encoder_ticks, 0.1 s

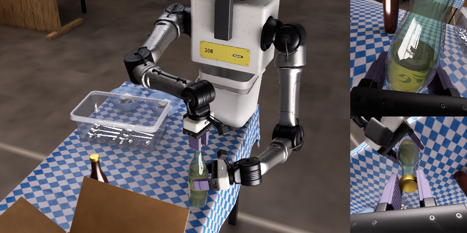R joints 83 -4 -80 67 79 -96 -12, 551 116 253, 1 0 -100, 99 -14 1, 27. L joints 14 12 -7 92 -95 62 -69, 552 113 113, 41 -90 -15, -91 -41 0, 65. Torso joints 319. Base. Camera 1542 601 1058, -73 -42 -54, -48 88 -3
2988,2004,1137,2815,2944,950,1911,27,2209,2179,1964,3092,970,2751,1267,65,319,0,0,2048

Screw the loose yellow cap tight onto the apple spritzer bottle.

2983,2004,1141,2815,2943,947,2200,0,2209,2180,1964,3095,970,2751,1270,55,317,0,0,2048
